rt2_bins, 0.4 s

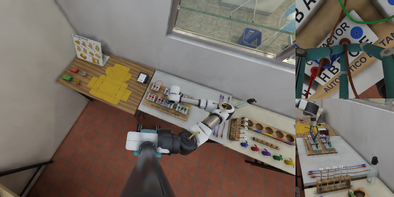R 420 -201 87, 1 0 -100, -100 6 -1, 2, tips 0 -8 200, 9 4 200, -4 0 199. Base. Camera 32 -4 1158, 36 3 -93, 8 -100 0

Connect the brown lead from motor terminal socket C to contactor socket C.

0 126 128 121 128 128 128 255 128 127 128 129 129 128 128 128 128 128 128 128
